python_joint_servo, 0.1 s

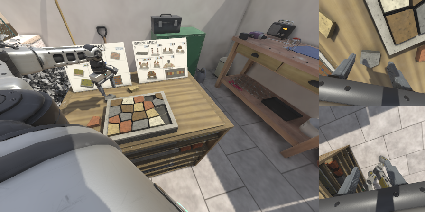R joints 93 86 -85 117 -86 97 -102, 345 -383 208, 0 0 -100, -72 -70 1, 58. L joints 81 94 -95 85 -88 77 92, 321 586 101, 0 0 -100, -98 -19 0, 73. Torso joints 443. Base. Head 37 47. Camera 103 48 496, 54 41 -73, 60 -80 0
right.servo_j([1.618, 1.493, -1.481, 2.049, -1.506, 1.696, -1.784])
right.gripper.move(0.058)
left.servo_j([1.420, 1.646, -1.654, 1.486, -1.537, 1.339, 1.601])
left.gripper.move(0.073)
torso.move(0.443)
base.move(0.000, 0.000, 0.000)
head.move(0.648, 0.821)

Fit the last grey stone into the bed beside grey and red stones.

left.servo_j([1.396, 1.624, -1.664, 1.386, -1.517, 1.313, 1.617])
